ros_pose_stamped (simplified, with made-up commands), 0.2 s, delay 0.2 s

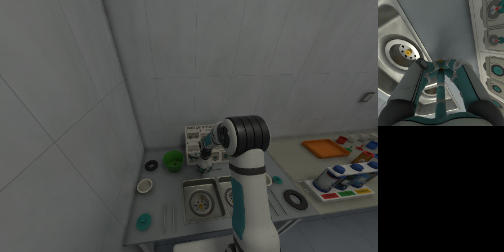R 549 9 897, 0 0 -100, 21 -98 0, 12, tips 0 -13 145, 14 -5 146, 9 11 146, -9 11 147, -14 -5 147. Base. Camera 30 176 1648, 81 -10 -57, -13 -99 0
pose: {position: {x: 0.5490, y: 0.0092, z: 0.8971}, orientation: {x: 0.994, y: 0.108, z: 0.000, w: 0.001}}
gripper: {position: 0.0116}
thumb: {thumb_x: 0.0000, thumb_y: -0.0133, thumb_z: 0.1453}
index: {index_x: 0.0143, index_y: -0.0051, index_z: 0.1463}
middle: {middle_x: 0.0088, middle_y: 0.0108, middle_z: 0.1463}
ring: {ring_x: -0.0086, ring_y: 0.0112, ring_z: 0.1465}
little: {little_x: -0.0138, little_y: -0.0054, little_z: 0.1465}
base: {forward: 0.0000, left: 0.0000, turn_left: 0.000}

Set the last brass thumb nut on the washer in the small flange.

pose: {position: {x: 0.4900, y: -0.0696, z: 0.8985}, orientation: {x: 0.983, y: 0.185, z: 0.001, w: 0.000}}
gripper: {position: 0.0167}
thumb: {thumb_x: 0.0000, thumb_y: 0.0087, thumb_z: 0.1293}
index: {index_x: -0.0187, index_y: 0.0059, index_z: 0.1193}
middle: {middle_x: -0.0123, middle_y: -0.0162, middle_z: 0.1183}
ring: {ring_x: 0.0124, ring_y: -0.0168, ring_z: 0.1185}
little: {little_x: 0.0192, little_y: 0.0065, little_z: 0.1185}
